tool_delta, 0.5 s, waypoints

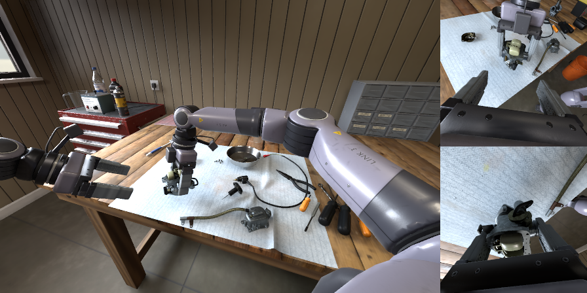R -130 335 396, -21 97 -13, 50 -1 -87, 81. L -247 273 328, 71 57 41, 50 0 -87, 94. Camera 403, 0 47 88, 100 0 0

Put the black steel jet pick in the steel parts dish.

R503475497508500529490 L500500500500500500500
